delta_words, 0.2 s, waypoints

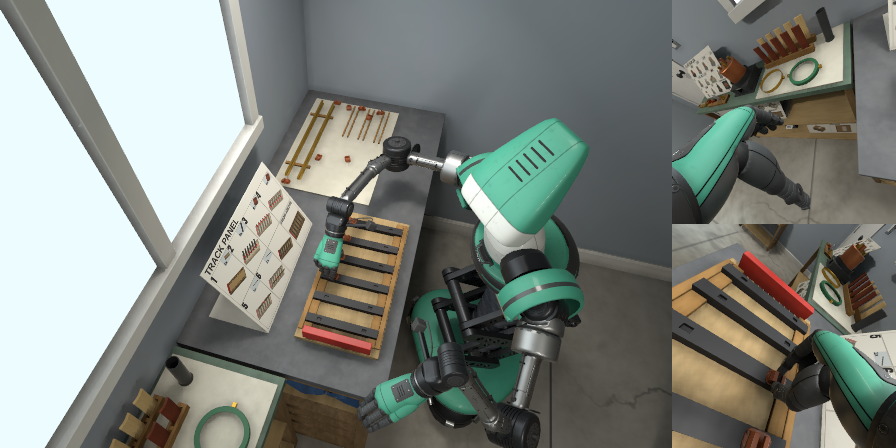R -11 1195 710, -2 100 -4, -30 -5 -95, 4, tips 16 32 124, 16 57 125, 7 45 63, -10 43 56, -22 42 51. L 111 1020 278, -1 100 1, 95 1 30, 96, tips 15 12 123, 21 -106 124, 4 -106 125, -13 -107 122, -28 -104 102. Base. Camera 2046, 0 80 60, 100 0 0

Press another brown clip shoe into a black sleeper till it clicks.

R down 1 away 1 tipaway 0 open 3t500498500i500502500m500500500r500500500l500500501 L left 1 B500500500
